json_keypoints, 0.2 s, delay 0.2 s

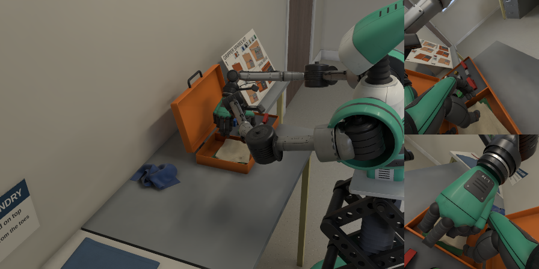R 594 -147 886, 0 2 -100, -1 100 2, 30, tips 15 24 124, 24 70 125, 6 70 125, -10 41 66, -21 39 60. L 509 -150 885, -1 1 -100, 1 100 1, 31, tips 15 -24 125, 23 -70 125, 6 -70 125, -10 -40 66, -21 -39 60. Base. Camera -53 1327 1838, 40 -76 -51, -90 -43 -6
{"right": {"points": [593.9, -148.9, 1005.5, 594.6, -172.1, 885.1, 594.0, -121.6, 886.0], "thumb": [15.1, 24.3, 124.1], "index": [23.8, 69.9, 125.5], "middle": [6.2, 69.7, 125.2], "ring": [-9.9, 40.5, 65.9], "little": [-21.5, 39.3, 59.7]}, "left": {"points": [510.6, -152.1, 1005.4, 509.6, -125.0, 885.8, 509.3, -175.6, 885.1], "thumb": [14.6, -24.2, 124.6], "index": [23.5, -69.6, 125.2], "middle": [6.3, -70.0, 125.2], "ring": [-9.8, -39.9, 65.9], "little": [-21.4, -39.3, 59.8]}, "base": [0.0, 0.0, 0.000]}

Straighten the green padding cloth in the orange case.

{"right": {"points": [593.8, -140.1, 1030.2, 594.3, -165.8, 910.3, 593.7, -115.5, 910.1], "thumb": [15.2, 25.0, 124.2], "index": [23.8, 69.7, 125.5], "middle": [6.2, 69.8, 125.2], "ring": [-9.9, 40.6, 65.7], "little": [-21.3, 39.4, 59.3]}, "left": {"points": [510.5, -143.8, 1029.6, 509.5, -118.8, 909.5, 509.2, -169.0, 909.6], "thumb": [15.0, -24.8, 124.0], "index": [23.5, -69.2, 125.1], "middle": [6.3, -69.8, 125.1], "little": [-21.2, -39.0, 59.4]}, "base": [0.0, -0.2, 0.000]}
